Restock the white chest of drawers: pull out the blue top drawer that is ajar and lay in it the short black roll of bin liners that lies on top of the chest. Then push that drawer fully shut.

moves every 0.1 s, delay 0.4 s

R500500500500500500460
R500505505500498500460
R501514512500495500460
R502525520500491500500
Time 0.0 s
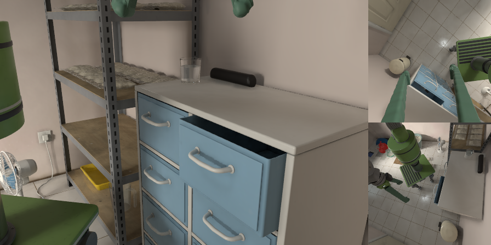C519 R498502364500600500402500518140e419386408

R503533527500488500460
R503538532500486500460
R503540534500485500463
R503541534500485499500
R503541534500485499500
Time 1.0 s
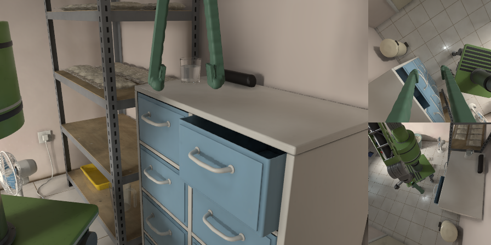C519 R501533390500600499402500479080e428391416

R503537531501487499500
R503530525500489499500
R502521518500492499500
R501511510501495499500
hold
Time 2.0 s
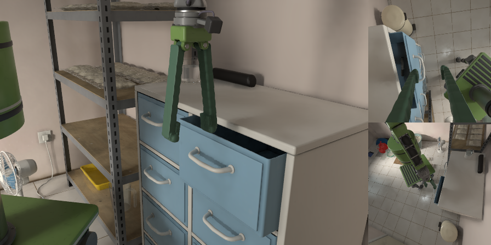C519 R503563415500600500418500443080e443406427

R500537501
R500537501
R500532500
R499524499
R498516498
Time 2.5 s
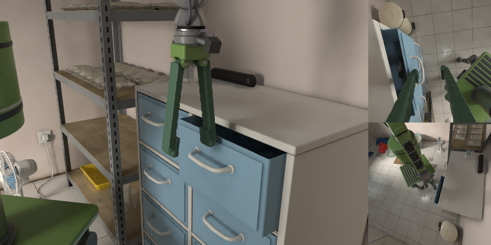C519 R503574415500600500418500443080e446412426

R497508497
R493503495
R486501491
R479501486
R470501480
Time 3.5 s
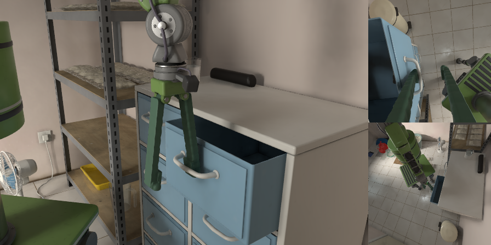C519 R491588407501600500417501444080e448420420

R461500473
R466500477
R476500483
R484500489
R493500495
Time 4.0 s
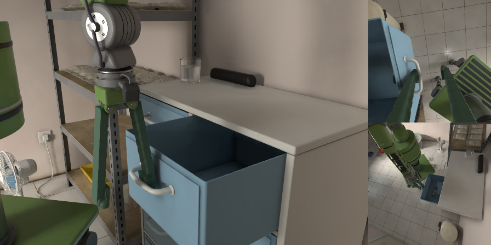C519 R467588391501600501418501443080e440414405

R498501498
hold
hold
R501489501
R502477502
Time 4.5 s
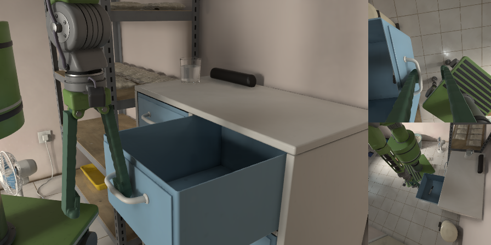C519 R458588384501600500418501443080e435412397

R502464502
R501454501
R501449501
R502448503
R506451512
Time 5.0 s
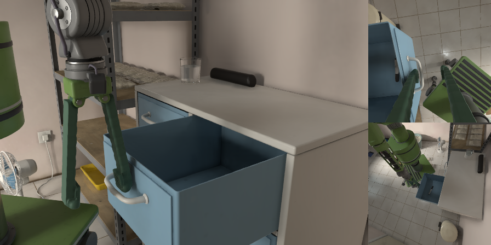C519 R458581385501600500418500443080e433408399

R511457522
R516469533
R521481541
R524491546
R524497548
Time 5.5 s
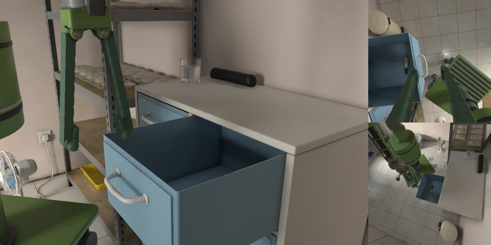C519 R460553389501600500418501443080e420387408

R524500548
R524500547
R524499547
R525499548
R524500548
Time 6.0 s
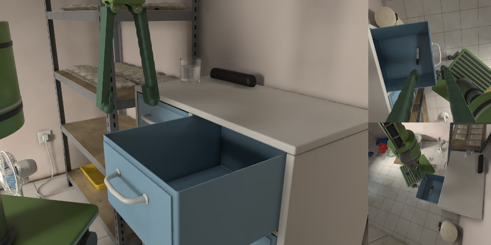C519 R472546413500600499418499443080e421382425

R524500547
R524499547
R523499547502499499500
R524499548503499497500
R524499548503500496500
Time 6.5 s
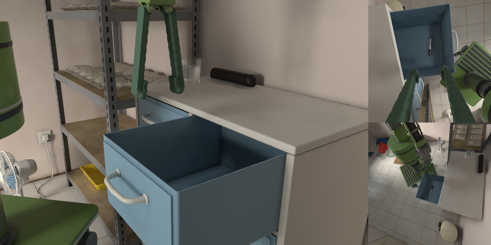C519 R486545439500600499418499443080e427385440

R524498548503500496500
R524499548504500496500
R525500547504500496500
R525499547504500496500
R524499548504500495500
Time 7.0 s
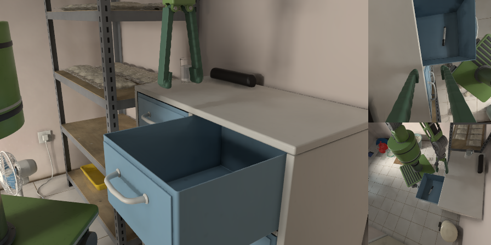C519 R499544466503600501418503443080e432390454

R524499547503500495500
R524498547503500496500
R525499548504500496500
R525499548504500495500
R524499547504500495500
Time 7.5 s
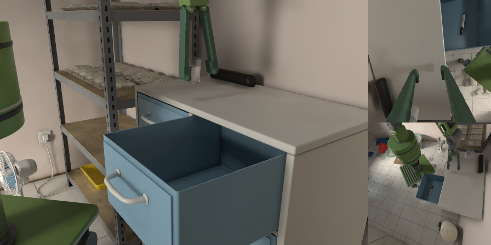C519 R513544493510599506418512443080e435397466

R524499547503500496500
R524499548503500496500
R525499548504500495500
R524499547504500495500
R523499545503500495500
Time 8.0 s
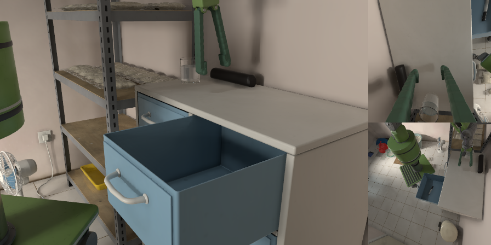C519 R526543519516598511419520444080e438407478

R522500541503500496500
R517500531503500497500
R511500520502500497500
R505499510
hold
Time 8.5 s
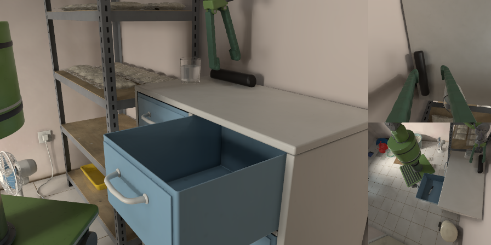C519 R539543545523596515421527445080e441424489

hold
R501500499
hold
R500502500501500500484
R502508502
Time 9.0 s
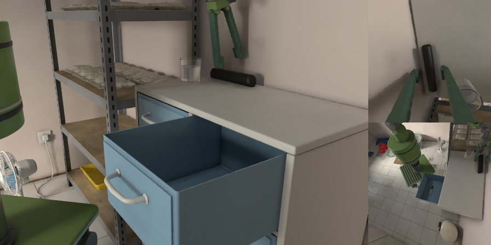C519 R543542553525595517422530446080e443433494

R504515504
R504522505
R505524505
R505520504
R504516504
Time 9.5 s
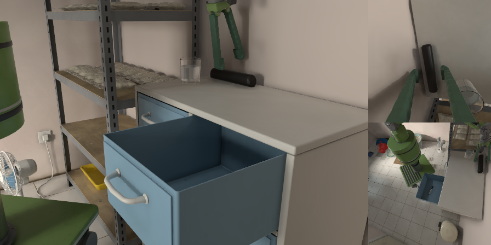C519 R543545553525595518422531446080e443434493

R504513503
R503511502
R502506501
hold
R500500500
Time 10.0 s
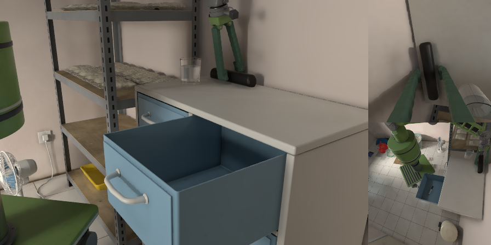C519 R546556556525595517421530446064e445448495

hold
R500500500500499500460
R500500500500499500460
R500500500500500500460
hold
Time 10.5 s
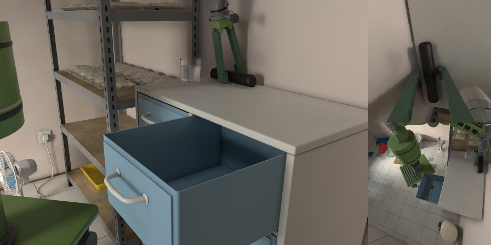C519 R546558556525595518422531446064e445452495

R500500500500500500460
R500500500500500500460
R500500500500500500460
R500500500500500500490
R500500500500500500490
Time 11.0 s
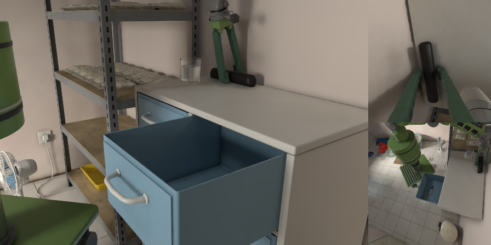C519 R546558556525595518422531446051e445452495

R500500500500500500490
R500498500
R498490498
R495479494
R494470483499500501500
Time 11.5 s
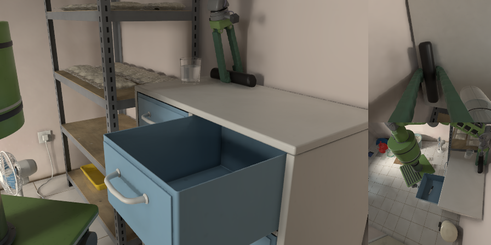C519 R546558556525595518422531446044e445452495

R494469471
R498479459499500502500
R503490452498500503500
R504498449
R503500449498500502500
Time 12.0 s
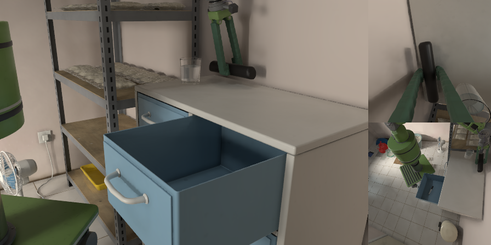C519 R545548551525595518422531446044e444439493

R500499448
R498499448499501502500
R495500448
R493500449498500502500
R490500450498500502500
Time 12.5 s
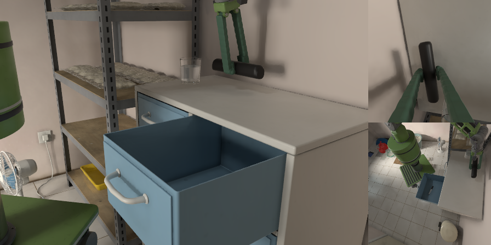C519 R546545524522596516421527445044e446425481

R488502450498500502500
R485502450498500502500
R483501451
R481502452498500502500
R481502452
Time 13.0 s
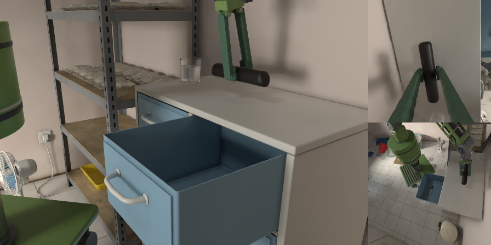C519 R542545495520597514420525445044e446414466

R481502452498500502500
R481502452498500503500
R481502452
R480503452499501502500
R480502452499501502500
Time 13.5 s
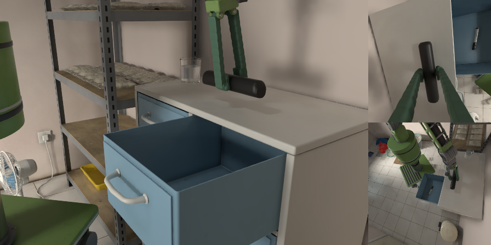C519 R532547468518598512420522444044e443405452

R481502453498500502500
R482503455
R484502459498500502500
R487501469
R492501480
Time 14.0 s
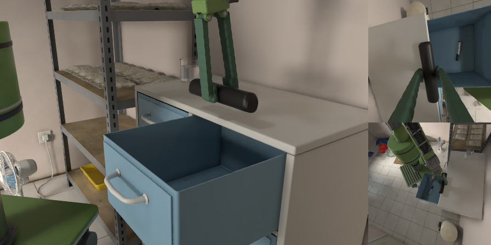C519 R521548441515598511419519445044e440400438

R496500491
hold
hold
hold
R500511500
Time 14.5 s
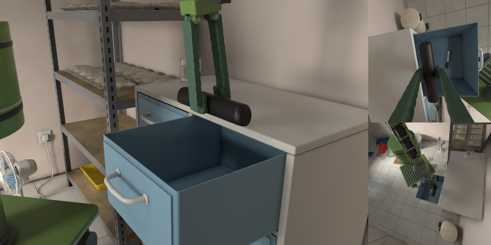C519 R515549424513599509419516444044e438398428

R500524500
R500538500
R500547500
R500551499
R500552499
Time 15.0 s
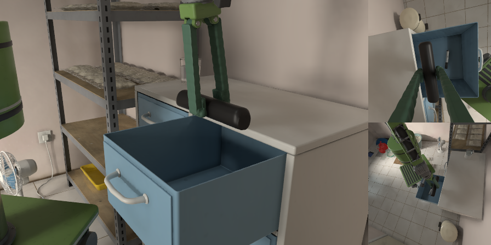C519 R514553424513599509419515444044e438400428

R500553500
R500553500
R500550500
R500546500
R500535500
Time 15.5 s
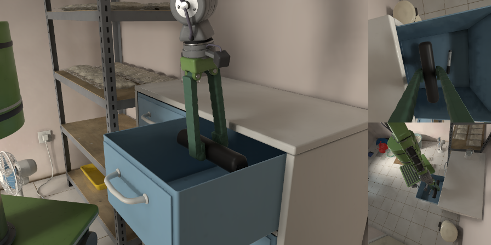C519 R514580423512599509419515444044e449417426

R500524500
R500515500
R500511500
R500506500
hold
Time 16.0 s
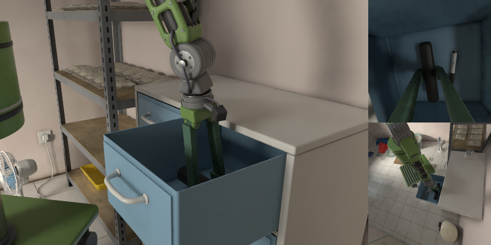C519 R514605423513599509419515444044e456439425

hold
hold
R500500500500500500520
hold
hold
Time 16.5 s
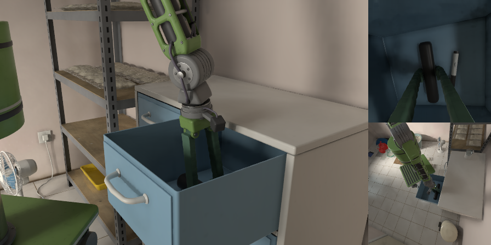C519 R514609423513599509419516444044e456444425

hold
hold
hold
R500495500
R500485500
R500473500499500501500
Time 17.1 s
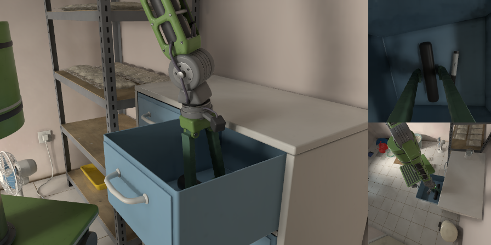C519 R514609423513599509419516444064e456444425

R500461500498500502500
R494456496498500504500
R485455490498500505500
R478456484498500505500
R473458482497500505500
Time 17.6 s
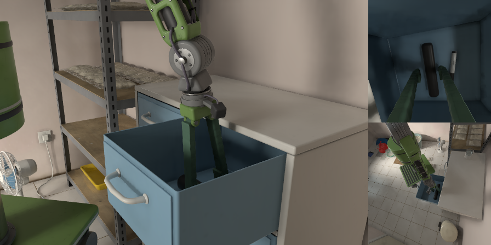C519 R514600423513599508419515444064e455438425

R470461480497500505500
R469463479497500505500
R466468477498500505500
R463475474498500505500
R460483472
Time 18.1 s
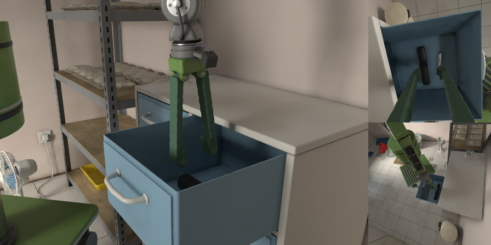C519 R504576416506600503418507443064e447415425

R457491471
R456496470
R457499470
R459502472
R462504474
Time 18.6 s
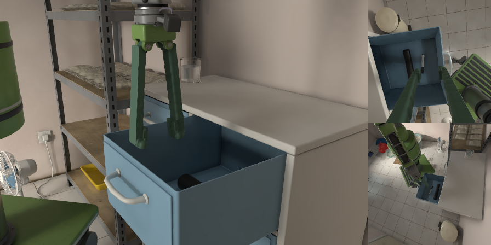C519 R484562402501600500418501443064e435398419

R470513480
R483526488
R493534495
R499535499
R503526502
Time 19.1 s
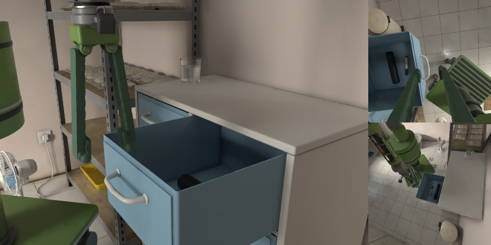C519 R461562387501600501418501443064e425392407

R507513505
R509504507
R509501506
R513500508
R521500513
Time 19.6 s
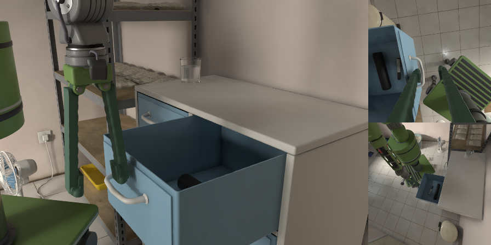C519 R459578385500600500418500443064e431404400

R530500520
R538500525
R542500528
R543500530
R543500530
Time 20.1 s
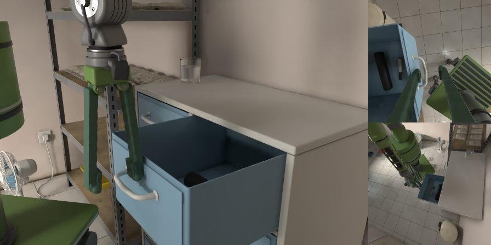C519 R467579391500600500418500443064e435406405

R543500530
R544500529
R543500529
R541500528
R536500525
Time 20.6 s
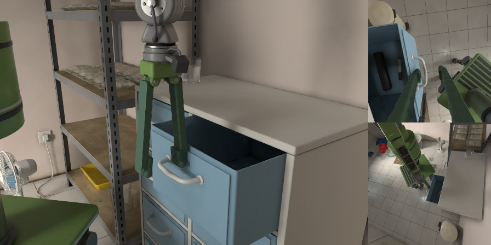C519 R490579407499600499418499443064e444412418

R528500519
R519500512
R512500508
R508500505
R505500503
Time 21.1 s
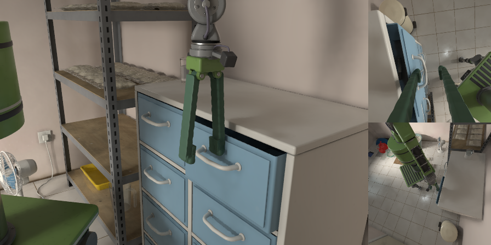C519 R512579422499600500418499443064e451421430

hold
hold
R494495496500500499540
R485489490500500499540
R474481482500500500540
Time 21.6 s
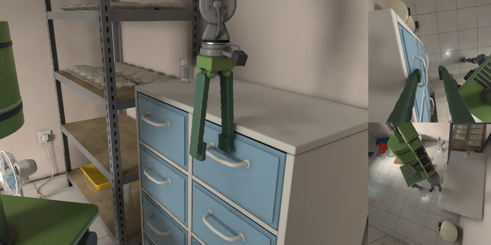C519 R516579425499600500418499443063e453425432

R468474478500500501540
R467468478500500501540
R468465479500500501540
R471465480500500501540
R474468482500500502540
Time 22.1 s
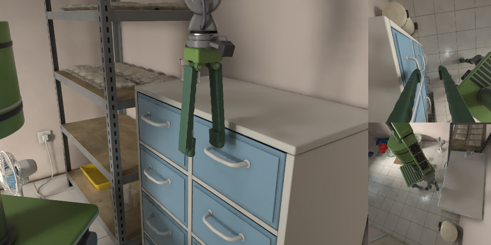C519 R508573419501600500418501443065e449417430

R480475487500500502540
R487484491500500502539
R494493495
hold
R500500500
